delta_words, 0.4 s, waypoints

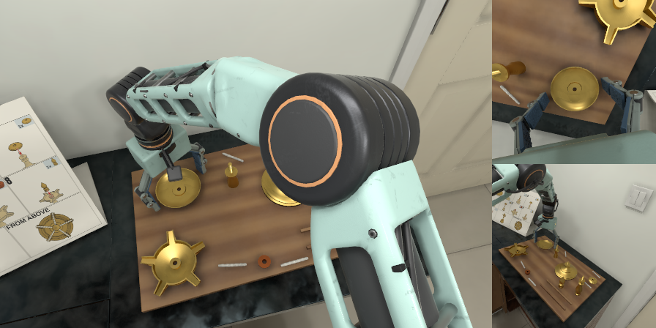R -184 628 359, 0 100 0, -72 0 -70, 119. Base. Camera 657, -4 83 55, 100 5 0

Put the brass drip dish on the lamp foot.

R down 1 tipaway 0 close 31 B500500500
